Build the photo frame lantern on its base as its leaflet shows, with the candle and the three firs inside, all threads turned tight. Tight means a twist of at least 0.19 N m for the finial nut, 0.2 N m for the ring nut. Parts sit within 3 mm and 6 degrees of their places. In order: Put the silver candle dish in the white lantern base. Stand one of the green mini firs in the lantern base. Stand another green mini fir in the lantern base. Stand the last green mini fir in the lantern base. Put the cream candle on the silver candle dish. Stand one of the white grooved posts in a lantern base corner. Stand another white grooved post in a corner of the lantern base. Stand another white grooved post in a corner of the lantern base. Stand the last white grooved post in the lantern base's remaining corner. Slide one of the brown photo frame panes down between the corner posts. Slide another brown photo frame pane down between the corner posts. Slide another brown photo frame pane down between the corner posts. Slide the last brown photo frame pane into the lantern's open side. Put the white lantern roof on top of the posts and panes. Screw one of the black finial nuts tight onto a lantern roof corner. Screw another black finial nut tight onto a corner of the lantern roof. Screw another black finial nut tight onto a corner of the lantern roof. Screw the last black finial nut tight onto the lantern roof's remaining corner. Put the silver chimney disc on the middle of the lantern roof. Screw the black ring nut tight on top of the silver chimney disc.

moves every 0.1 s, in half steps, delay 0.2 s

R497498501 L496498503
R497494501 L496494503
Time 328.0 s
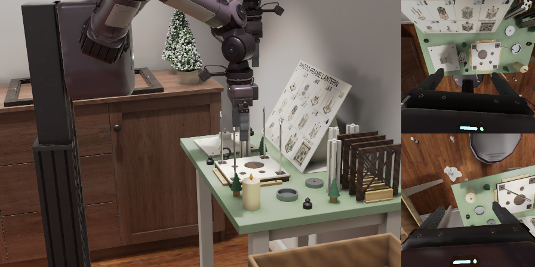C518 R516615603500600501491499600110e462513562 L532589694500600500510500400110e478510746

R496480503e505482503 L497482501e503484495
R496464503e507464504 L497464501e505466496
R497452501e504454505 L496452503e502456496
R497446501e502454505 L496448503e500458496
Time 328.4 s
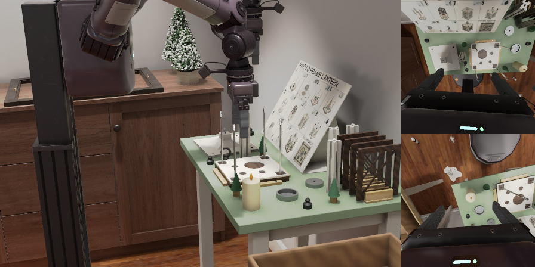C518 R516611603500600501491499600110e461509562 L532584694500600500510500400110e478506746

R496450503e503458504 L496452503e501460494
R499458502e507460504 L497458501e503462495
R499462502e507460504 L499462502e505462496
R497468501e510462503 L499470502e505466498
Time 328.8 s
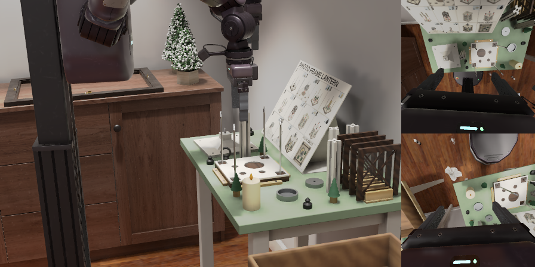C518 R516601603499600501491499600110e461499562 L531574694500600500510500400110e477496746

Re510476503 L496484503e505480498
R496496503
hold
hold
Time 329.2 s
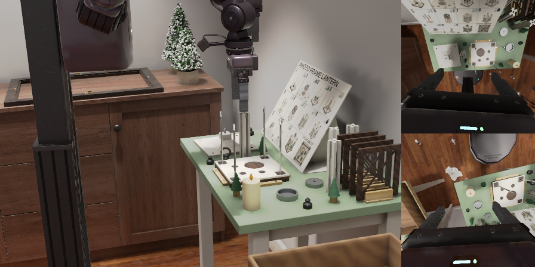C518 R516597603499600501491499600110e462494562 L531570694500600500510500400110e478491746

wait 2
R497496501
R497496496
R500496491501500498500
R501494485
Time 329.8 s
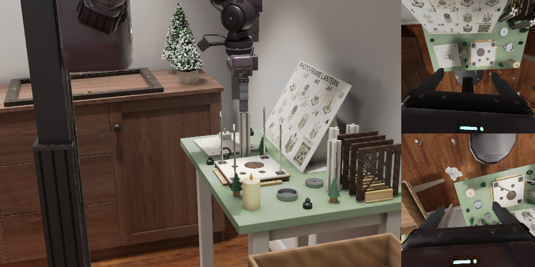C518 R516597602499600501491499600110e461494562 L531570694500600500510500400110e478491746

R500492479500500496500
R501492473500500496500e484500492
R501492469500500496500e483498493
R500492466502500496500e479504489
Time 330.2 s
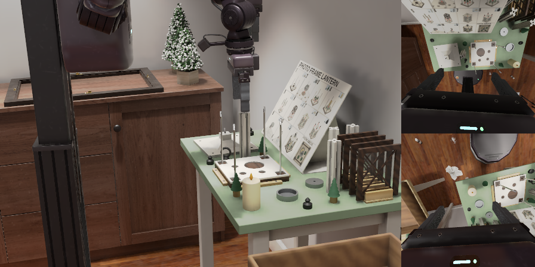C518 R517596598502600501491499600110e457495559 L532570694500600500510500400110e478491746

R499492463503498495500e474512482
R496494460503498495500e472512481
R494498461505498496500
R493500462505496496500
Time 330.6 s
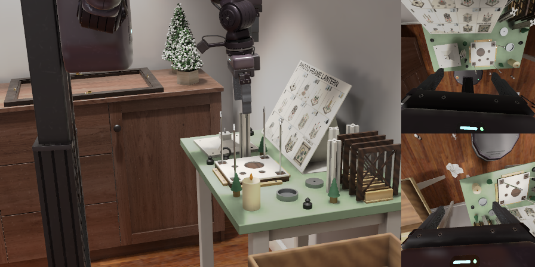C518 R518594590505600504490497599110e450497555 L531570694500600500510500400110e478491746

R492502464505494494500
R490506468507492495500
R487512473507490495500e473534479
R486518479507488495500e474542477
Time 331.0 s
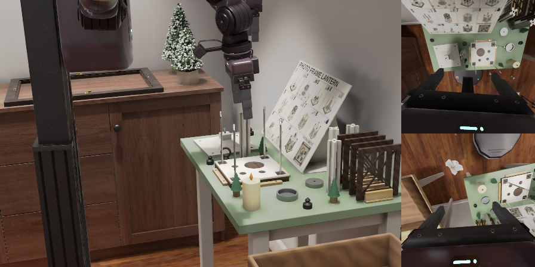C518 R517595581509599509486493599110e442503550 L531570694500600500510500400110e478491746

R489522487510486494500e479548480
R488526496512482495500e485552481
R490530506512480495500e490556481
R492532516510476494500e497558485
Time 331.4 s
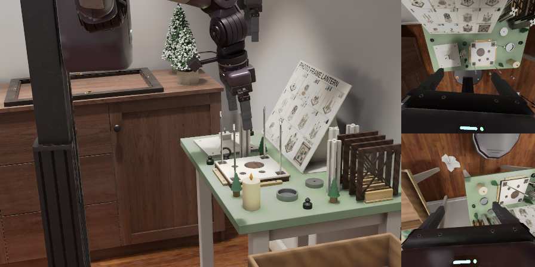C518 R515600577512598517475486596110e436513545 L531570694500600500510500400110e478491746

R496534525510472494500e503560486
R497534535511470492500e508564489
R500532543511466492500e516564491
R503530549509464491500e525556495
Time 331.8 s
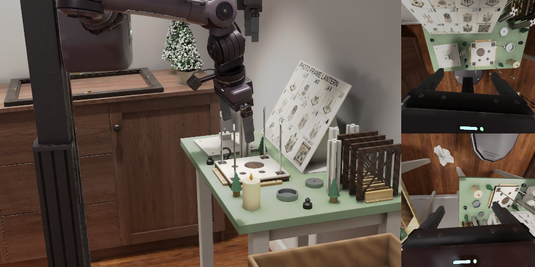C518 R514608581511595528456479587110e436525542 L531570694500600500510500400110e478491746

R506530553507460490500e537552499
R508526558507458490500
R509520559506456489500
R509518557501456489500e548534507
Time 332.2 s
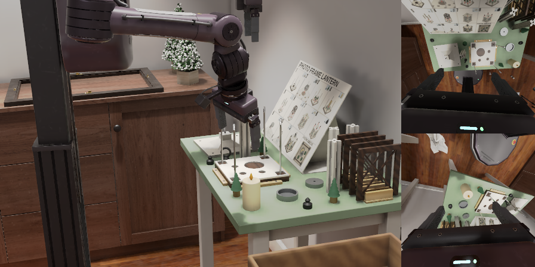C518 R515615592508592538431477569110e442535542 L531570694500600500510500400110e478491746

R508514554499454488500e551524511
R510510550498452487500e554514513
R509508543495454488500e555508515
R510504537493454487500e554500517
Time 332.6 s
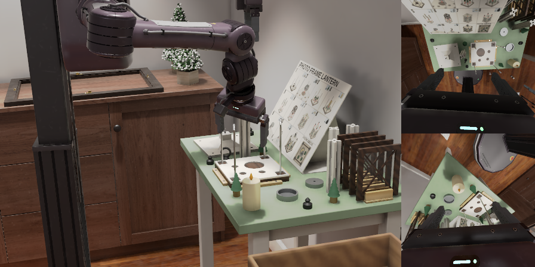C518 R518619604501591541410483540110e452541545 L532570694500600500510500400110e478491747

R509502530491454486500e552494518
R511500522489456487500e551486520
R512498515488458489500e550480522
R514494507486460488500e543476521
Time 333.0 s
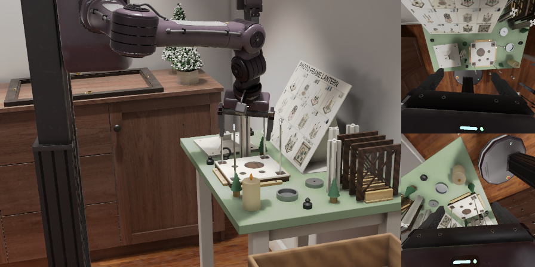C518 R521620611496593535400494506110e463539548 L532570694500600500510500400110e478491746

R513494500485462490500e540474519
R513492493484466492500e536472521
R515488490484468492500e532472521
R514486487484470492500e526470518
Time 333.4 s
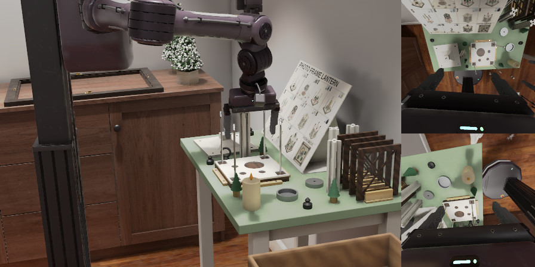C518 R524620612495597524403501475110e471533553 L531570694500600500510500400110e478491746

R513486484486474493500e522468518
R514486482485478494500e520466517
R512486481487480495500e517474516
R512486481488484496500e515478515
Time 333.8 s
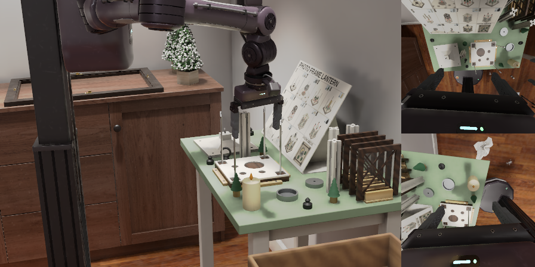C518 R528617608497599512411503455110e475526556 L531570694500600500510500400110e478491746

R508488484488488496500e513480514
R507490488490488497500e511480513
R503490490495492497500e508484511
R503492495496496498500e507490508
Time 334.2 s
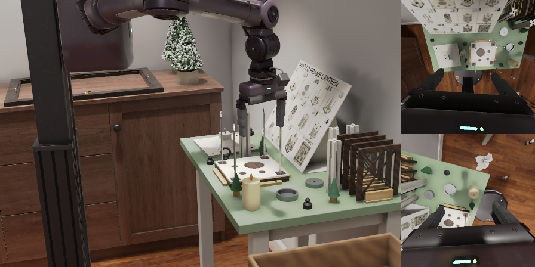C518 R531615604499600503417501444110e477522558 L532570694500600500510500400110e478491746

R499496497e508500506
R497498501498498499500
hold
hold
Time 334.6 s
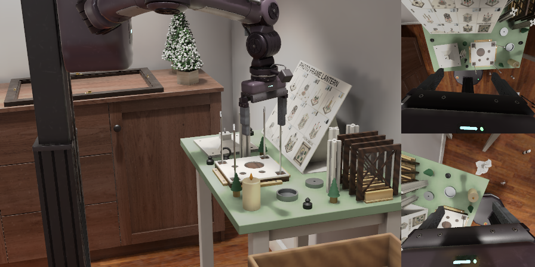C518 R531614603500600500419500442110e477521559 L531570694500600500510500400110e478491746

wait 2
R496496503
hold
R496496503
hold
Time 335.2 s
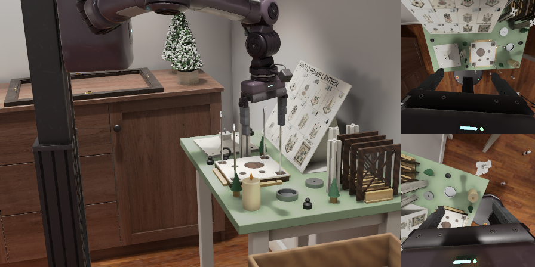C518 R531614603500600500419500441110e477521559 L531570694500600500510500400110e478491746

hold
hold
B504497502
B512492508
R500500500 B523485514
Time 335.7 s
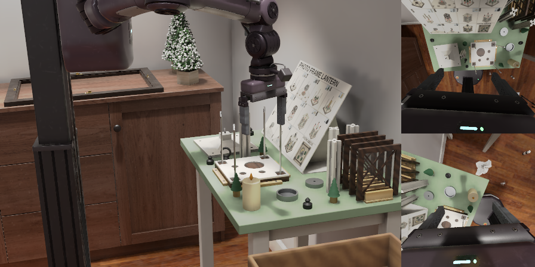C518 R532613603500600500419500441110e477521558 L532570694500600500510500401110e478491746

B532479519
B538475522
B539475523
B536476522
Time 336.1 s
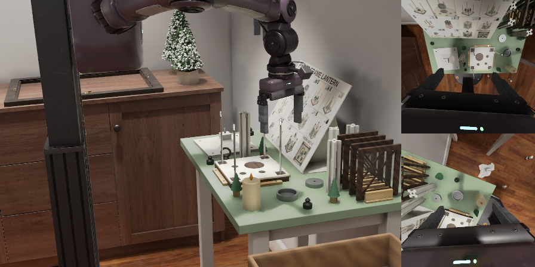C518 R549614603500600500423500437110e498521556 L545570694500600500516500401110e488491742

B530480518
B522486513
B511493507
hold
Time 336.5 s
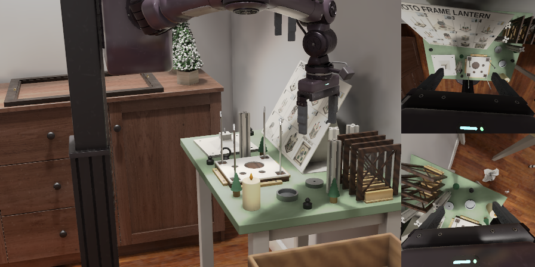C518 R568614603500600500426500432110e518521553 L558570694500600500521500402110e498491741

hold
hold
hold
hold
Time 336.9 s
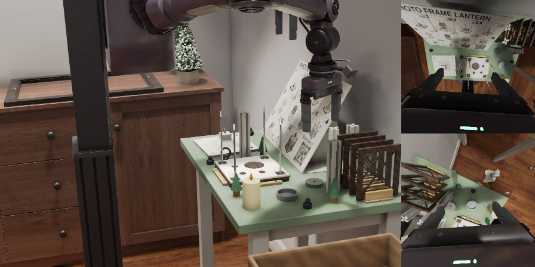C518 R567613604501600500427500432110e519521553 L557569694500600500521500402110e498491740

hold
hold
hold
R494498503 L493498505
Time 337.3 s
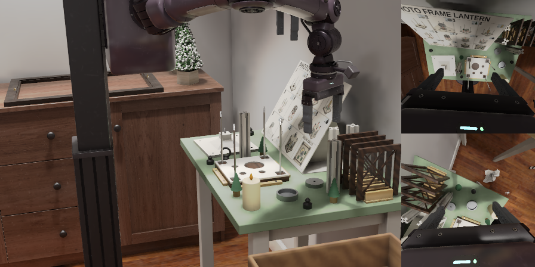C518 R569614603500600500427500432110e519521553 L558570694500600500521500402110e498491740

R489510508500498500500 L490508515500506500500e496496503
R482528513500496500466 L485518528500514500500e486492513
R472552524500494500500 L475532548500524500500e479498536
R461572531500492500500 L465546567500532500500e477510556
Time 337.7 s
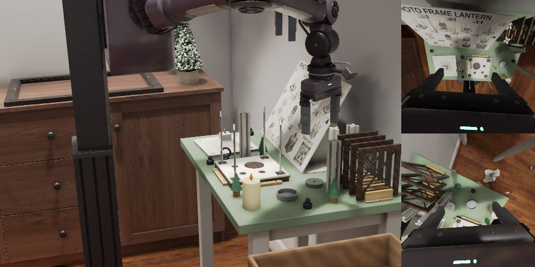C518 R567617605500600500428500431110e520522553 L557572697500600500516500401110e496490742

R456584536500492500500e523538517 L460554576500536500500e475516561
R455588538500490500500e525550518 L460556576500538500500e472518558
R455588535501490498500e525550522 L461556574500538500500e472518553
R456588531501492498500e522556523 L460556572500536500500e484510526
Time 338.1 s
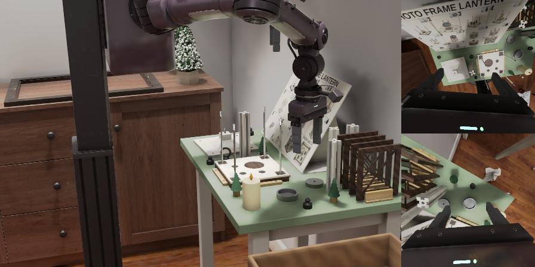C518 R558635612499600500432499426076e524530557 L549584713500600500489500401110e490493755

R460588529501492498500e522556527 L459558573500536500500e474538558
R465584527501492498500 L459558573498536499500e472566575
R476564519 L459560578500536500500e469560563
R487540511500498500500 L460560576500538500500e466554552
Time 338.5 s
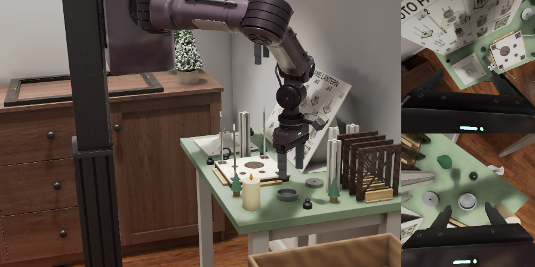C518 R549655618500600500437500422076e529541562 L540597728500600500462500408110e482501769

R495518502 L459560573500538500500e460556551
R496504498 L460560572501536498500e458560546
L462562573503536499500e460554538
L462564573502538501500e457558534
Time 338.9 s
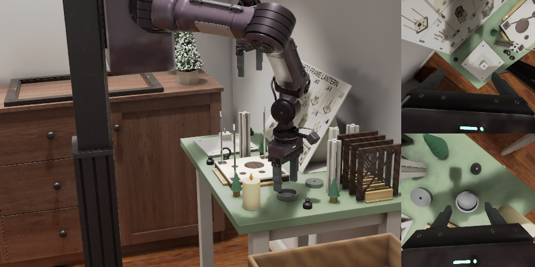C518 R548661620500600500438500422076e530544565 L532611745500600500437500422110e472513781

L462566573500538500500e452562531
L462568573500536500500e453558525
L465568567501534498500e459554517
R498500499 L468564556501530498500e467544512
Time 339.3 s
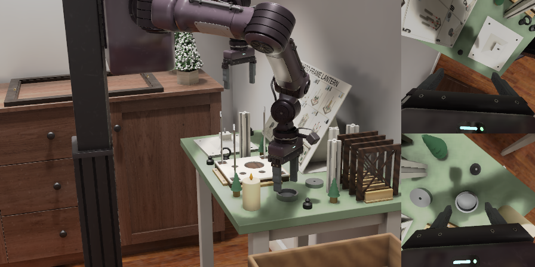C518 R548661620500600500438500422076e530544564 L524626762500600500418500443110e461526788

L480552534500518500500e486532506
L490534515502508501500e504522500
L496516503
hold
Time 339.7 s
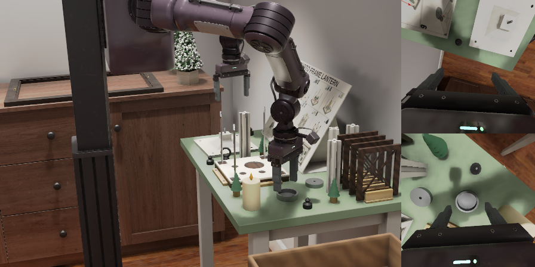C518 R548661620500600500438500422076e530544565 L519638770499600500410499456110e456534789

hold
L496498498
hold
hold
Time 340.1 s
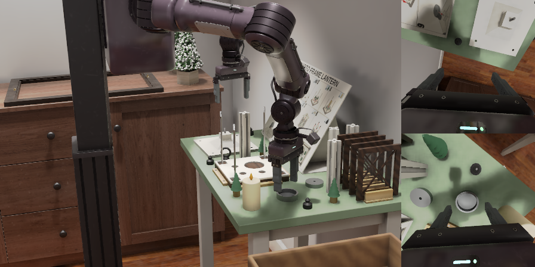C518 R548661620500600500438500422076e530544565 L519638770500600500410500456110e456534789

R499500497
R500500496 L497498496
hold
hold
hold
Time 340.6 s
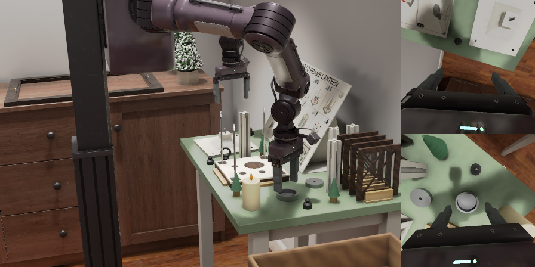C518 R548661619500600500438500422076e530544564 L519638770500600500410500456110e456535789

R502512501
R504524502
R502528501 L498498499
R499526497
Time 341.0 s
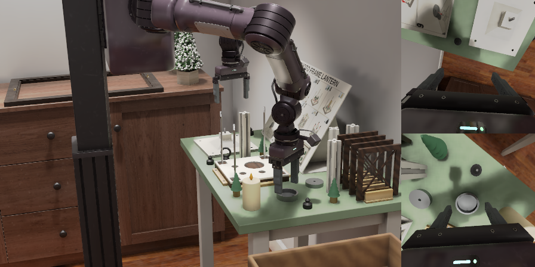C518 R549664620500600500438500422076e530545566 L519638770500600500410500456110e456535789

R499516497
hold
hold
R498498499500500500460
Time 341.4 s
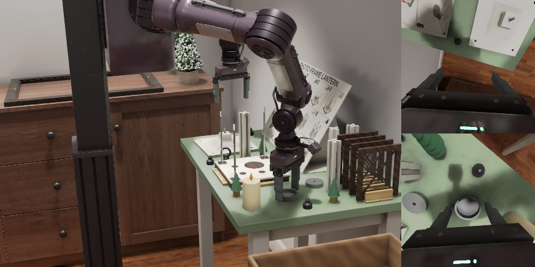C518 R549667620500600500438500422076e531548567 L519638770500600500410500456110e456534789

R498498499500500500460
R498500499500500500460
hold
R498498499500500500460
R498498499500500500460
R498498499500500500490
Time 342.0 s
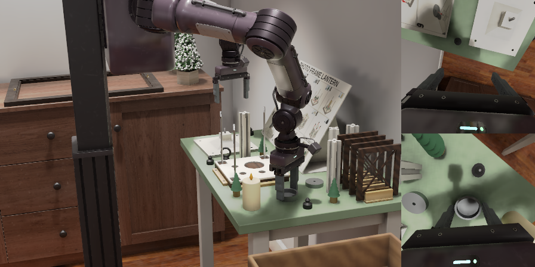C518 R549668620500600500438500422058e531548567 L519638770500600500410500456110e456534789

R498500499500500500490
R498500499501500498490
hold
hold
hold
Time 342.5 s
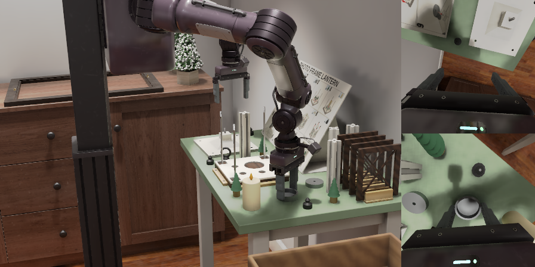C518 R549668620500600500438500422058e531548567 L519638770500600500410500456110e456534789

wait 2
R498482499
R496460500500498500500
R485436508500492500500
R470418518500484500500
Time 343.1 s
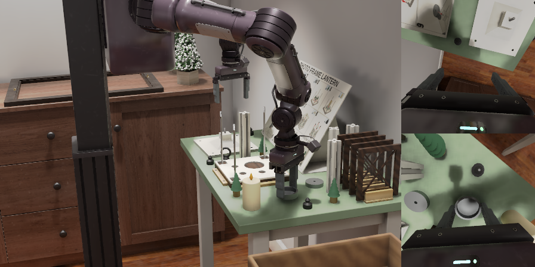C518 R549663620500600500438500421058e530546565 L519638770500600500410500456110e456534789

R456416529500474500500
R448426538499468502500e511464508
R449440545499464502500e520470526
R452452547499464502500
